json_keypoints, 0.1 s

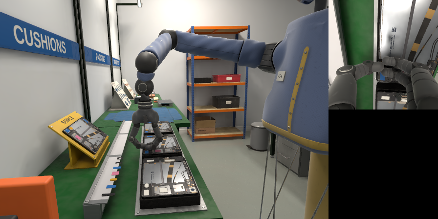R 714 -78 838, 1 0 -100, -100 0 -1, 0, tips 0 -10 157, 15 7 158, -15 6 158. Base. Camera 692 769 1163, -7 -98 -18, -100 7 -3
{"arm": {"points": [713.0, -78.6, 957.6, 724.1, -78.1, 837.7, 704.1, -78.2, 837.6], "thumb": [0.0, -9.8, 156.8], "index": [15.2, 7.0, 158.2], "middle": [-15.2, 6.0, 158.3]}, "base": [0.0, 0.0, 0.000]}

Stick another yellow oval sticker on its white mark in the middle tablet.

{"arm": {"points": [712.5, -78.7, 946.6, 723.2, -78.4, 826.6, 703.2, -78.5, 826.5], "thumb": [0.0, -9.4, 158.0], "index": [15.2, 6.9, 159.2], "middle": [-15.2, 5.8, 159.5]}}
